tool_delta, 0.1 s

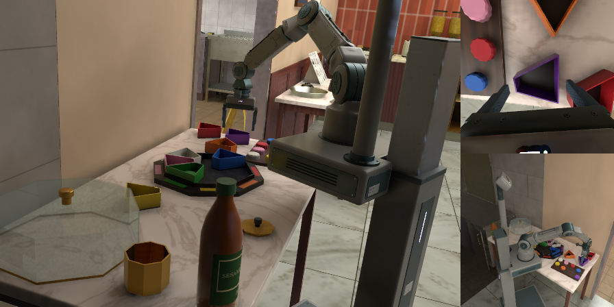R 73 471 1812, 0 100 -1, -99 0 11, 108. Base. Camera 541, 3 31 95, 100 -8 0

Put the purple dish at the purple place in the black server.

R498499504 B500500500
